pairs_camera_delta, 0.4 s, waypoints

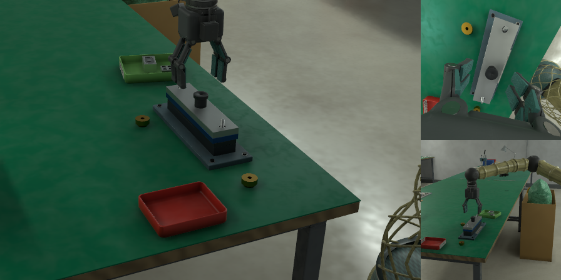R -24 -135 1470, -4 88 47, 90 -18 40, 79. Base. Camera 716, 4 -88 -47

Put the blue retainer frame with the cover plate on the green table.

position x=+2 y=+67 z=+32
